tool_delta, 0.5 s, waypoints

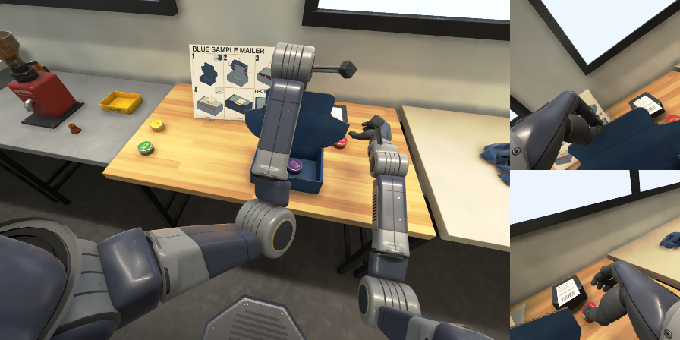R 350 472 542, -31 54 78, 87 -18 46, 40, tips 15 19 124, 21 74 125, 4 74 125, -12 75 121, -27 77 109. L 132 322 554, 15 91 38, -17 40 -90, 0, tips 14 -39 124, 21 -48 125, 4 -50 125, -12 -51 122, -28 -53 110. Base. Camera 1429, 0 79 62, 100 0 0

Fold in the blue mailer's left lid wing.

R500500500500500500501t500500500m500500500r500500500l500500500 L499534501500500500500t503478490i499512494m500506498r500504500l500505500 B500500500
